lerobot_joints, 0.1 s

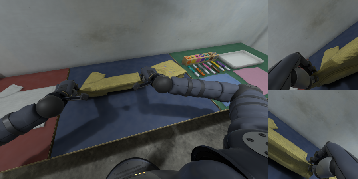R joints 54 58 -68 130 11 -75 76, 542 -206 101, 42 -1 -91, 90 -4 42, 0, tips 15 39 125, 22 52 126, 2 50 125, -12 47 122, -28 49 109. L joints 60 52 -73 126 12 -73 76, 557 166 100, 42 -2 -91, -91 3 -42, 0, tips 15 -39 125, 21 -54 126, 4 -52 126, -12 -47 122, -27 -49 109. Torso joints 581. Base. Camera 125 -23 529, 63 -19 -76, -29 -96 0
{"right_j1.pos": 54.2, "right_j2.pos": 57.7, "right_j3.pos": -68.2, "right_j4.pos": 130.0, "right_j5.pos": 10.6, "right_j6.pos": -74.7, "right_j7.pos": 76.5, "right_grip.pos": 0, "right_thumb_x.pos": 15.0, "right_thumb_y.pos": 39.4, "right_thumb_z.pos": 124.8, "right_index_x.pos": 21.9, "right_index_y.pos": 51.9, "right_index_z.pos": 126.2, "right_middle_x.pos": 1.6, "right_middle_y.pos": 49.7, "right_middle_z.pos": 125.3, "right_ring_x.pos": -12.4, "right_ring_y.pos": 47.3, "right_ring_z.pos": 121.9, "right_little_x.pos": -27.6, "right_little_y.pos": 48.7, "right_little_z.pos": 109.0, "left_j1.pos": 59.6, "left_j2.pos": 52.3, "left_j3.pos": -73.3, "left_j4.pos": 126.4, "left_j5.pos": 11.7, "left_j6.pos": -73.0, "left_j7.pos": 75.8, "left_grip.pos": 0, "left_thumb_x.pos": 15.2, "left_thumb_y.pos": -39.0, "left_thumb_z.pos": 124.8, "left_index_x.pos": 20.6, "left_index_y.pos": -54.3, "left_index_z.pos": 126.4, "left_middle_x.pos": 4.0, "left_middle_y.pos": -52.2, "left_middle_z.pos": 125.8, "left_ring_x.pos": -12.4, "left_ring_y.pos": -47.1, "left_ring_z.pos": 122.0, "left_little_x.pos": -27.3, "left_little_y.pos": -49.0, "left_little_z.pos": 109.0, "t1.pos": 580.8, "forward.pos": 0.0, "left.pos": 0.0, "turn_left.pos": 0.0}

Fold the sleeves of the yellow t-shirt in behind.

{"right_j1.pos": 53.7, "right_j2.pos": 57.9, "right_j3.pos": -68.4, "right_j4.pos": 130.1, "right_j5.pos": 9.6, "right_j6.pos": -74.6, "right_j7.pos": 76.9, "right_grip.pos": 0, "right_thumb_x.pos": 19.9, "right_thumb_y.pos": 78.4, "right_thumb_z.pos": 103.5, "right_index_x.pos": 18.2, "right_index_y.pos": 27.2, "right_index_z.pos": 114.2, "right_middle_x.pos": 4.9, "right_middle_y.pos": 38.9, "right_middle_z.pos": 119.4, "right_ring_x.pos": -12.5, "right_ring_y.pos": 47.7, "right_ring_z.pos": 122.0, "right_little_x.pos": -27.5, "right_little_y.pos": 49.6, "right_little_z.pos": 108.9, "left_j1.pos": 59.6, "left_j2.pos": 52.5, "left_j3.pos": -74.2, "left_j4.pos": 126.6, "left_j5.pos": 10.7, "left_j6.pos": -73.0, "left_j7.pos": 76.5, "left_grip.pos": 0, "left_thumb_x.pos": 20.1, "left_thumb_y.pos": -78.4, "left_thumb_z.pos": 103.0, "left_index_x.pos": 19.2, "left_index_y.pos": -30.3, "left_index_z.pos": 114.8, "left_middle_x.pos": 4.9, "left_middle_y.pos": -40.2, "left_middle_z.pos": 119.5, "left_ring_x.pos": -12.4, "left_ring_y.pos": -47.2, "left_ring_z.pos": 121.9, "left_little_x.pos": -27.1, "left_little_y.pos": -49.8, "left_little_z.pos": 109.0, "t1.pos": 580.3, "forward.pos": -0.1, "left.pos": 0.0, "turn_left.pos": 0.0}
